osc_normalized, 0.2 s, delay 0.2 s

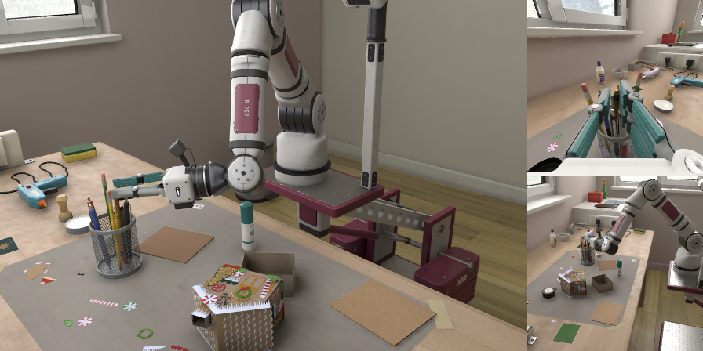R 898 100 175, 74 -67 -10, -67 -74 -5, 13. Camera 1240 943 546, -59 -71 -37, -76 65 -4

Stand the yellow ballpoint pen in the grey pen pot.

[0.000, 0.004, -0.001, 0.000, 0.000, 0.000, 0.52]
